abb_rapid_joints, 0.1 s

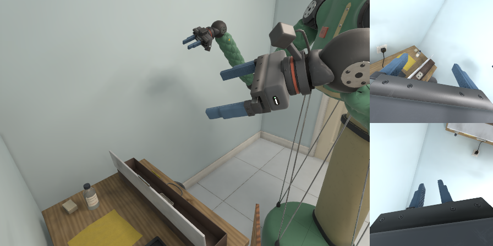R joints 23 33 -7 132 -133 65 -26, 727 -208 1356, 80 54 -26, -59 62 -52, 32. L joints -2 43 34 127 -104 67 7, 631 530 1347, 85 -41 -32, -30 -89 34, 110. Torso joints 905. Camera 674 934 1487, 7 -89 -45, -100 -5 -6
T_ROB_R: MoveAbsJ [22.9,32.5,-7.1,132.1,-132.7,64.9,-26.3], vmax, fine, tool0;
T_ROB_R: g_MoveTo 32.5;
T_ROB_L: MoveAbsJ [-2.0,42.6,34.2,127.4,-103.6,67.3,7.0], vmax, fine, tool0;
T_ROB_L: g_MoveTo 110.0;
Set_torso [904.6];

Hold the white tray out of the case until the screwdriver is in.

T_ROB_R: MoveAbsJ [23.7,32.5,-12.6,128.6,-133.6,64.7,-32.2], vmax, fine, tool0;
T_ROB_L: MoveAbsJ [-1.7,42.5,27.0,128.8,-114.9,67.2,15.8], vmax, fine, tool0;
